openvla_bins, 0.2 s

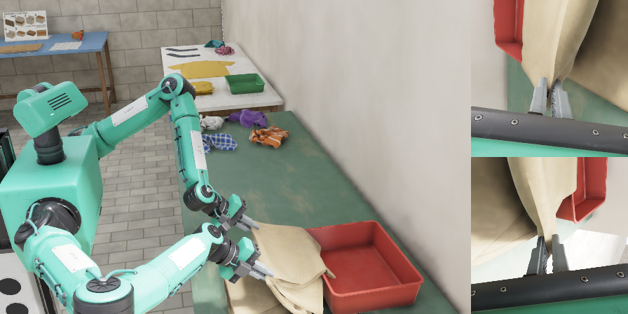R 84 313 1200, 77 50 39, 61 -75 -25, 8. L 55 218 1387, 77 50 39, -61 75 26, 8. Base. Camera 968, -3 -89 -45

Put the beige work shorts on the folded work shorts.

118 132 128 128 128 128 18 118 133 128 128 128 128 18 128 128 128
